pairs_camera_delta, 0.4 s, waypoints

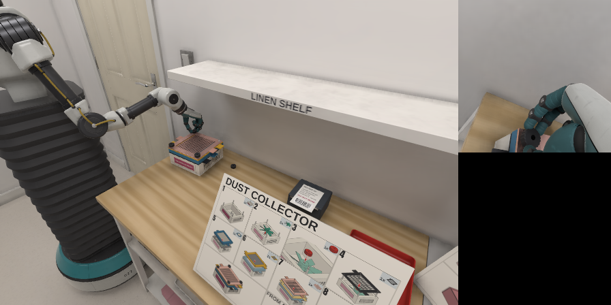R -178 -113 1139, 1 83 55, 79 -34 51, 16, tips 11 33 123, 24 63 124, 6 65 125, -10 40 62, -21 39 56. Base. Camera 647, -1 -83 -55

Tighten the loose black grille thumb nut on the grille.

position x=+1 y=-2 z=+1 rotation rx=+0.3 ry=+43.6 rz=+29.0 grip=-16 thumb thumb_x=+8 thumb_y=+21 thumb_z=-7 index index_x=-2 index_y=-9 index_z=-3 middle middle_x=+0 middle_y=-12 middle_z=-5 ring ring_x=+0 ring_y=+0 ring_z=-4 little little_x=+0 little_y=+1 little_z=-3 | base forward=+0 left=+0 turn_left=+0.0
